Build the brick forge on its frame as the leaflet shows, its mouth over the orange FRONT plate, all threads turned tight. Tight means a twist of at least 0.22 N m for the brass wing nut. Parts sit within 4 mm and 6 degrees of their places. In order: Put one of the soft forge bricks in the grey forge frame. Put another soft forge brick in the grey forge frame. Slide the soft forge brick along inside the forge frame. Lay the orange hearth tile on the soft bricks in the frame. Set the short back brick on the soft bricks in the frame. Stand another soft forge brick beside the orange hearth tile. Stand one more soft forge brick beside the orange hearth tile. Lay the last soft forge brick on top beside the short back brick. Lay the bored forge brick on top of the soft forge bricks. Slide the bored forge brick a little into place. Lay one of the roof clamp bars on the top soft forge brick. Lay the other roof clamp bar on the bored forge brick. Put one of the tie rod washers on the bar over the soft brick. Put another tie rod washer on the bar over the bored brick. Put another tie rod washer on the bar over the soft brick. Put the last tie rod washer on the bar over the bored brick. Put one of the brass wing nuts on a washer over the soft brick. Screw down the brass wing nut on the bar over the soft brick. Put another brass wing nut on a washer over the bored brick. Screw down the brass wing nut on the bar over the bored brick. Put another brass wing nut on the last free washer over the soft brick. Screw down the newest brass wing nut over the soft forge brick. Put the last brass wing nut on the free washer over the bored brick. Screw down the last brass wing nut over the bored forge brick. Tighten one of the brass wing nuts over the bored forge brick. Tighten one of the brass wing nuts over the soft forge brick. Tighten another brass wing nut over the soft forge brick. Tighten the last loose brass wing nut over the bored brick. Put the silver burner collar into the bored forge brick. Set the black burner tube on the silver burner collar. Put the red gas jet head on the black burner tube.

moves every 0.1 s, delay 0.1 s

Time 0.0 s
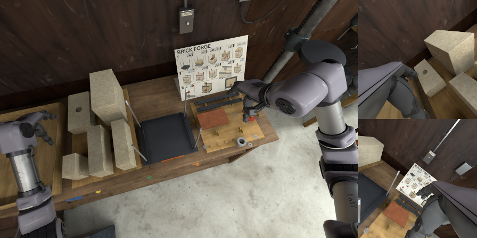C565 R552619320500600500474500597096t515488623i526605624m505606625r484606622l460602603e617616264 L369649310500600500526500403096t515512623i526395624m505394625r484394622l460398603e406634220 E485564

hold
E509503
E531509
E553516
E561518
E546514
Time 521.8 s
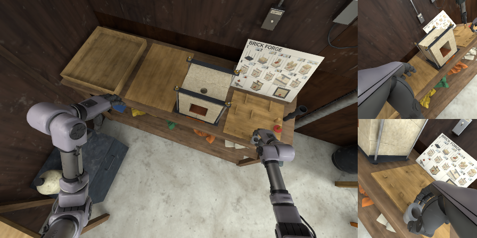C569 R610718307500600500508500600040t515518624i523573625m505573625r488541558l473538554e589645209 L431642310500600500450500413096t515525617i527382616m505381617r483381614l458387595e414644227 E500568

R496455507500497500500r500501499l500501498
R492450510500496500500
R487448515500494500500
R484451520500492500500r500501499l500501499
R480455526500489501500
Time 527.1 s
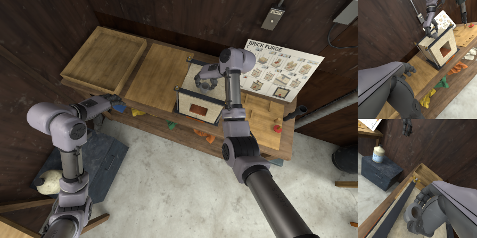C569 R530660357500600500406500534040t516518624i523573625m505573625r488543555l472540551e547622273 L431642310500600500450500413096t515525617i527382616m505381617r483381614l458387595e414644227 E500568

R500509500
hold
hold
hold
R500501500t500512498i500494499m500494498
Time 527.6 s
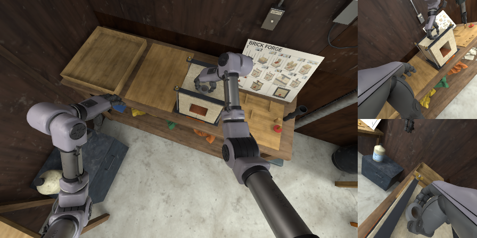C569 R530664357500600500406500534040t516518624i523573625m505573625r488543555l472540551e547622273 L431642310500600500450500413096t515525617i527382616m505381617r483381614l458387595e414644227 E500568

Rt501500500i500499500m500499500
Rt500499500i500501500m500501500
R500499500
Rt500501500i500502500m500502500
R501497500t500500499
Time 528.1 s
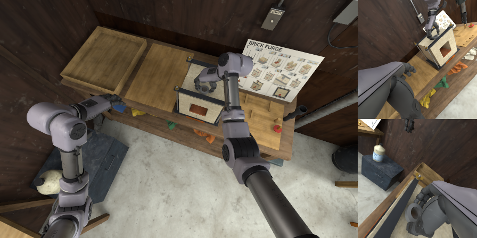C569 R530665357500600500406500534044t516515625i523574625m505574625r488543555l472540551e547622273 L431642310500600500450500413096t515525617i527382616m505381617r483381614l458387595e414644227 E500568

R505486500500502500500t500496500i500505500m500505500r500500501
R513476499500505500500t500498500i500502500m500503500r500499503l500499502
R529480496500510500500t500496500i500505500m500505500r500499505l500499504
R542489493499514500500t499495500i501506500m500507500r500498506l501498505
R549494492499517500500i501507500r500498506l500499505
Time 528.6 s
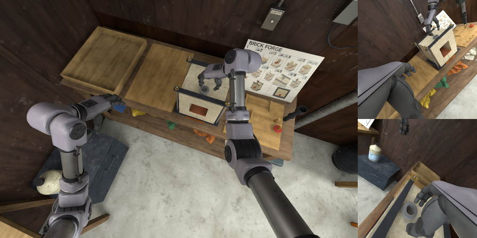C569 R537657356500600501409500542051t516513624i523578625m505579626r488542558l473539553e551624271 L431642310500600500450500413096t515525617i527382616m505381617r483381614l458387595e414644227 E500568

R551496493500518500500r500499505l500499504
R551498493500518500500t500499500l500500503
R550500493500517500500r500500502
R549506493500517500500l500500501
R548513494500517500500
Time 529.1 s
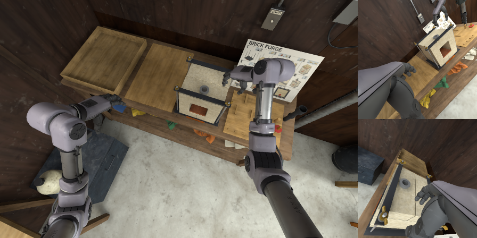C569 R564655353500600500427500569061t515508624i524585625m505585625r489540565l473538559e569631263 L431642310500600500450500413096t515525617i527382616m505381617r483381614l458387595e414644227 E500568

R543525494500515500500
R536535495500512500500
R524542496500509500500
R515545498501506500500
R507540499
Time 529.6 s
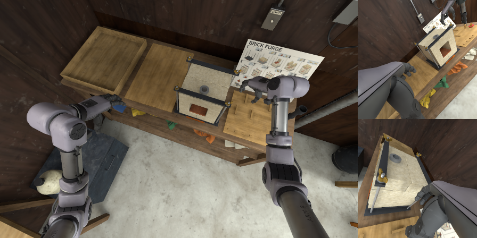C569 R585669350500600500447500585062t515508624i524585625m505585625r489540566l473538559e582634254 L431642310500600500450500413096t515525617i527382616m505381617r483381614l458387595e414644227 E500568

R502530499500501499500
R499515500
hold
hold
R500500500
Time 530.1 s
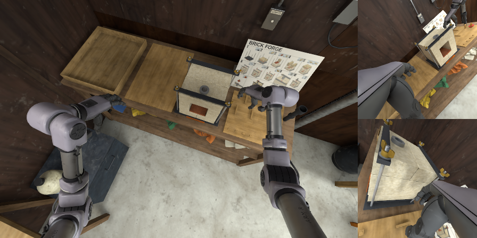C569 R587682349500600500450500586062t515508624i524585625m505585625r489540566l473538559e580635252 L431642310500600500450500413096t515525617i527382616m505381617r483381614l458387595e414644227 E500568

B502494497
B505482492
B509468486
B512457480
B514449476
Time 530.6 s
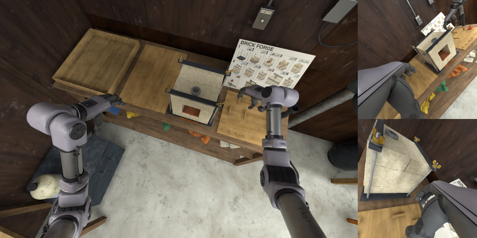C569 R592684346500600500451500587062t515508624i524585625m505585625r489540566l473538559e581637249 L436644308500600500449500414096t515525617i527382616m505381617r483381614l458387595e415646224 E500568

B515444474
B515441473
B515443474
B514445475
B512453478
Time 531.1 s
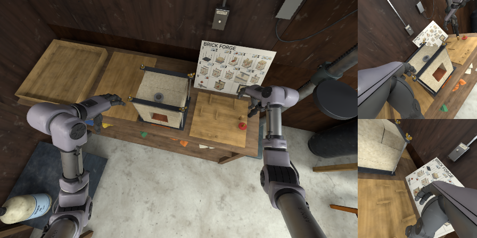C569 R586684350500600500450500586062t515508624i524585625m505585625r489540566l473538559e579637253 L430644311500600500450500413096t515525617i527382616m505381617r483381614l458387595e414646228 E500568

B510463483
B507475488
B504487494
hold
hold
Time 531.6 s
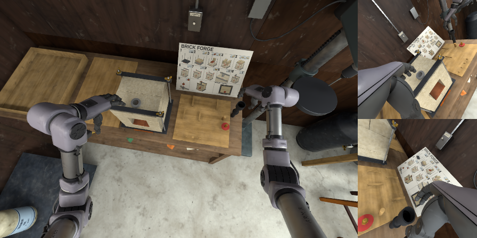C569 R589683347500600500450500587062t515508624i524585625m505585625r489540566l473538559e581636250 L433644309500600500450500414096t515525617i527382616m505381617r483381614l458387595e415645226 E500568

hold
hold
hold
R500502500
R500509501
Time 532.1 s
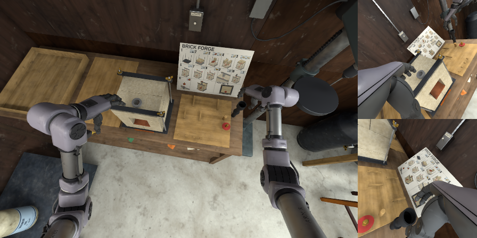C568 R592683348500600500450500587062t515508624i524585625m505585625r489540566l473538559e585636251 L436643310500600500450500414096t515525617i527382616m505381617r483381614l458387595e419645227 E500568

R500517502
R500521502
R501520501
R500517501
R500514500
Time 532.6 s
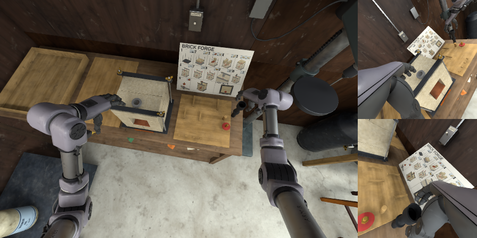C568 R592693349500600499450501587062t515508624i524585625m505585625r489540566l473538559e583636253 L436643310500600500450500414096t515525617i527382616m505381617r483381614l458387595e419645227 E500568

R500508500
R500503500
hold
R500500500500499500500t500502500i500498500m500498500
Rt500506500i500495500m500495500
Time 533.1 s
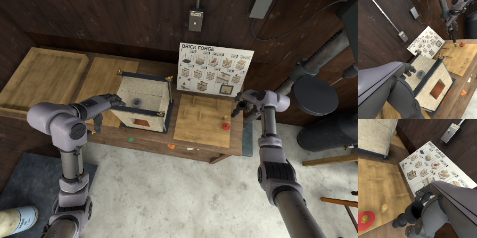C568 R592696349500600500450500587062t515508624i524585625m505585625r489540566l473538559e583635253 L436643310500600500450500414096t515525617i527382616m505381617r483381614l458387595e419645227 E500568

Rm500495500
Rt500505500i500495500m500495500
Rt500504500i500495500m500495500
Rt500504500i500495500m500495500
Rt500504500i500495500m500495500
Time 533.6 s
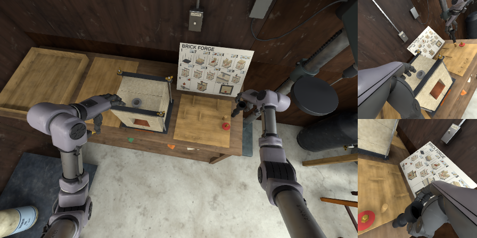C568 R592696349500600500450500586047t515515624i523578625m505577626r489540566l473538559e583635254 L436643310500600500450500414096t515525617i527382616m505381617r483381614l458387595e419645227 E500568

Rt500504500i500495500m500495500
Rt500504500i500495500m500495500
Rt500499500i500501500m500494500
Rt501513498i500494499m500494498r500500499l500500499
Rt502527493i499487497m500489495r500500497l500500497
Rt503533490i499484496m500487494
Rt502526493i499487497m500489496r500500497
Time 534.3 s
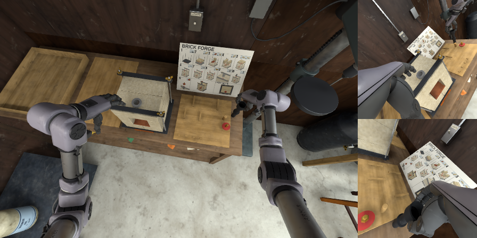C568 R592696349500600500450500586038t515519624i523573625m505571625r489540565l473538558e583635254 L436643310500600500450500414096t515525617i527382616m505381617r483381614l458387595e419645227 E500568

Rt502526493i499485497m500487496r500500497l500500498
Rt502527493m500486496l500500498
Rr500500497l500500498
R500497500t503529492i499484496m500485495r500501497l500501498
R500485499l500501498
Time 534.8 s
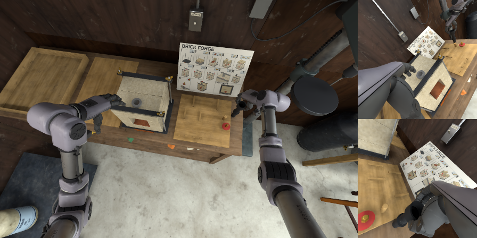C568 R592696349500600500450500586037t514520624i523573625m505572625r489540560l473538554e583635254 L436643310500600500450500414096t515525617i527382616m505381617r483381614l458387595e419645227 E500568

R501470500t504532490i499483496m500484494r500501498l500501498
R501456499500501500500t505535488i498481495m500482493r500501498l500501498
R501449497t505536488i498480495
R502449494500502500500r500501499l500501499
R503448492r500501499l500501499
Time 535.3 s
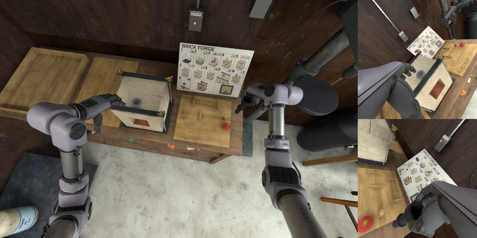C568 R593676347500600500451500587037t515520624i523573625m505571625r488542556l472540552e586636250 L436643310500600500450500414096t515525617i527382616m505381617r483381614l458387595e419645227 E500568

R504448490500502501500
R504448489499503501500
R504450486499504500500
R505449484500504500500
R505451482500504501500
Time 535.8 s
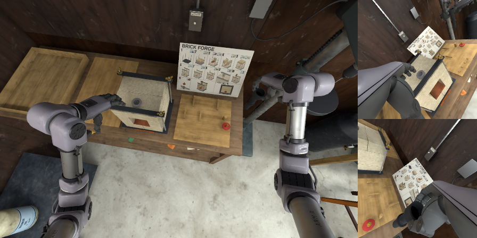C568 R594649341500600500456500590037t515520624i523573626m505571625r488543555l472540551e594634248 L436643310500600500450500414096t515525617i527382616m505381617r483381614l458387595e419645227 E500568

R506450481499505501500
R506452480499505500500
R506453480500505500500
R505462484500504500500
R503473489499503501500
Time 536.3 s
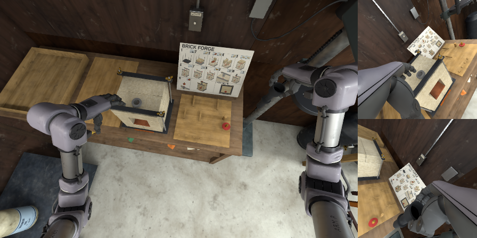C568 R597623330501600501464500593037t515520624i523573626m505571625r488543555l472540551e608627245 L436643310500600500450500414096t515525617i527382616m505381617r483381614l458387595e419645227 E500568

R501485495
hold
hold
hold
R501498500 B500501501
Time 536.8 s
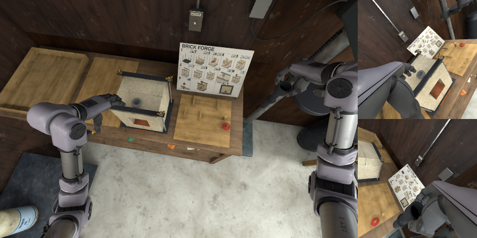C568 R598618328500600500466500594037t515520624i523573626m505571625r488543555l472540551e613623245 L436643310500600500450500414096t515525617i527382616m505381617r483381614l458387595e419645227 E500568

B500507507
B499518519
B498531533
B498542545
B497551554
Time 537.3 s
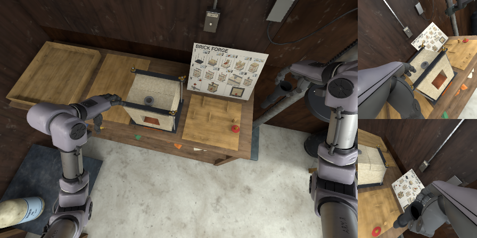C568 R591618329500600500464500593037t515520624i523573626m505571625r488543555l472540551e611622244 L430643308500600500451500413096t515525617i527382616m505381617r483381614l458387595e416645227 E500568

Rt505537487 B496558562
B495562567
B495562568
B495562569
B496558563
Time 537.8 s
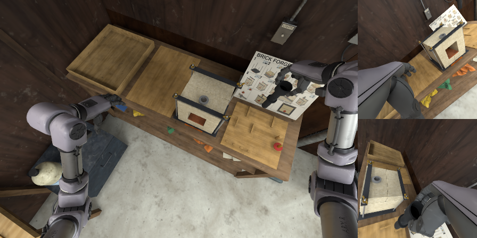C568 R585616333500600499463500593037t515520624i523573626m505571625r488543555l472540551e608621248 L424641309500600500453500412096t515525617i527382616m505381617r483381614l458387595e414643228 E500568

B496551555
B497544548
B498533537
B499521523
B500508509
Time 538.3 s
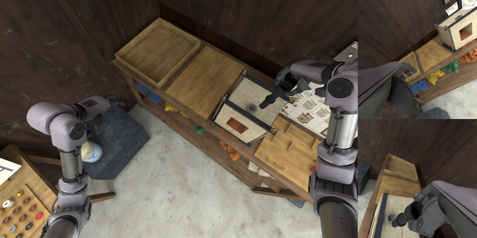C568 R589618326500600500465500594037t515520624i523573626m505571625r488543555l472540551e607622243 L428642307500600500450500413096t515525617i527382616m505381617r483381614l458387595e413644224 E500568

hold
hold
hold
hold
hold
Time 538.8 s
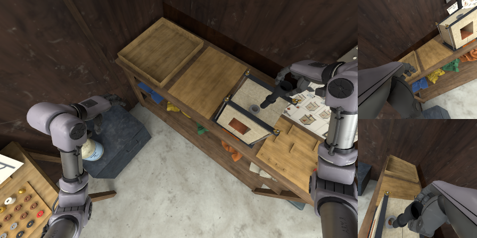C569 R591618327500600500465500594037t515520624i523573626m505571625r488543555l472540551e608622243 L430643307500600500451500413096t515525617i527382616m505381617r483381614l458387595e413645224 E500568

hold
R492505503500499500500
R486512505500498500500
R489515504
R496515501
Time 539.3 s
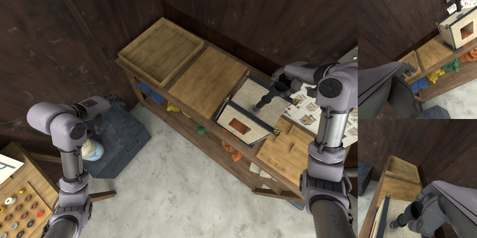C569 R587622328499600500463500593037t515520624i523573626m505571625r488543555l472540551e603625245 L430643307499600500451500413096t515525617i527382616m505381617r483381614l458387595e413645224 E500568

R499510500
R499504500501500499500
hold
R500499500500500500500
hold
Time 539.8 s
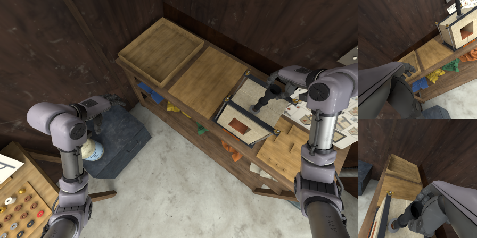C569 R587626328500600500463500593037t515520624i523573626m505571625r488543555l472540551e600628243 L430643307500600500451500413096t515525617i527382616m505381617r483381614l458387595e413645224 E500568

hold
hold
hold
hold
hold
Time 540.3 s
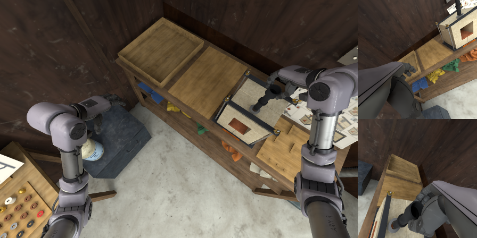C569 R587626328500600500463500593037t515520624i523573626m505571625r488543555l472540551e600628243 L430643307500600500451500413096t515525617i527382616m505381617r483381614l458387595e413645224 E500568

hold
R502499500
hold
hold
hold
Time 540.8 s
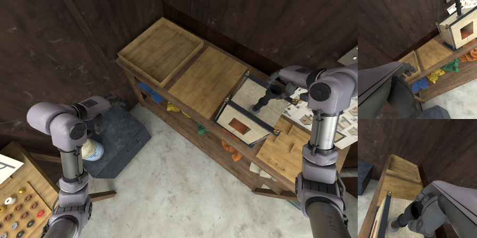C569 R587626328500600500463500593037t515520624i523573626m505571625r488543555l472540551e601628243 L430643307500600500451500413096t515525617i527382616m505381617r483381614l458387595e413645224 E500568

R502501501499500501500
R504504501499500502500
R503504501499500502500
R501503501
R500501501
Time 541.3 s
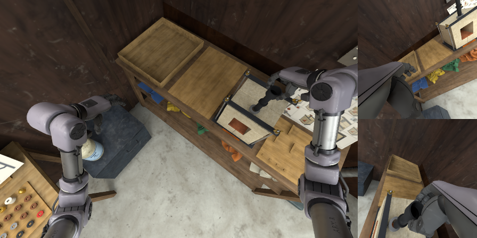C569 R588628328498600498463501593037t515520624i523573626m505571625r488543555l472540551e602628242 L430643307500600500451500413096t515525617i527382616m505381617r483381614l458387595e413645224 E500568

hold
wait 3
R499499500
R498499500
hold
hold
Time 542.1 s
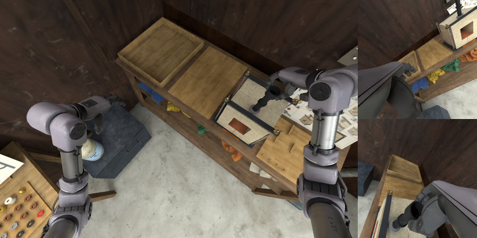C569 R588628328498600498463501593037t515520624i523573626m505571625r488543555l472540551e602628242 L430643307500600500451500413096t515525617i527382616m505381617r483381614l458387595e413645224 E500568

hold
R499499500
R498499500
R498499500
R499501500
R500502500
R500499500
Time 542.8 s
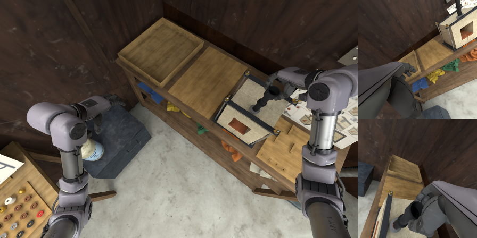C569 R587628328498600499463501593037t515520624i523573626m505571625r488543555l472540551e601628242 L430643307500600500451500413096t515525617i527382616m505381617r483381614l458387595e413645224 E500568

hold
hold
R501499500
hold
hold
R500496500
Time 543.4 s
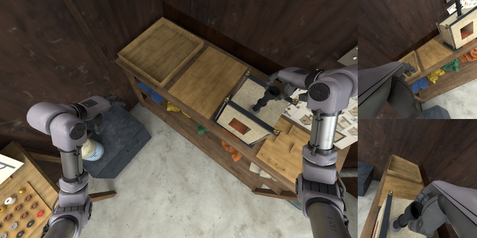C569 R587628328498600498463501593037t515520624i523573626m505571625r488543555l472540551e601628242 L430643307500600500451500413096t515525617i527382616m505381617r483381614l458387595e413645224 E500568

R500493500
R500493501
hold
hold
hold
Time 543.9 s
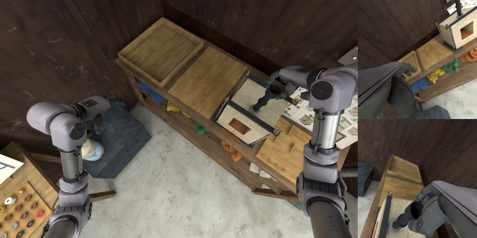C569 R587626328498600499463501593037t515520624i523573626m505571625r488543555l472540551e602628243 L430643307500600500451500413096t515525617i527382616m505381617r483381614l458387595e413645224 E500568

hold
hold
hold
Rt505537487i498480494m500483494
hold
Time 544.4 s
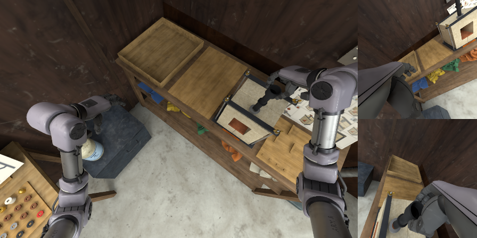C569 R587626328498600498463501593037t515520624i523573626m505571625r488543555l472540551e602628243 L430643307500600500451500413096t515525617i527382616m505381617r483381614l458387595e413645224 E500568

hold
hold
R500501500
R500502499
hold
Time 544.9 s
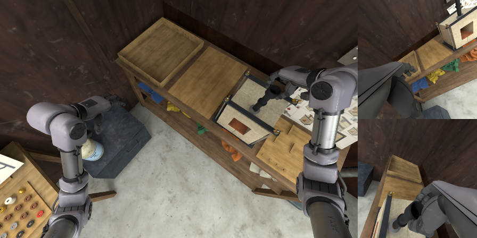C569 R587627328498600498463501593037t515520624i523573626m505571625r488543555l472540551e602628243 L430643307500600500451500413096t515525617i527382616m505381617r483381614l458387595e413645224 E500568

hold
hold
hold
hold
R501499502
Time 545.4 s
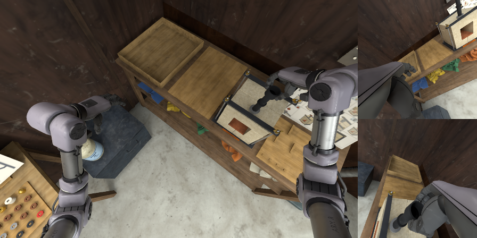C569 R587627328498600498463501593037t515520624i523573626m505571625r488543555l472540551e602628242 L430643307500600500451500413096t515525617i527382616m505381617r483381614l458387595e413645224 E500568

R502499502
hold
hold
hold
R500500501
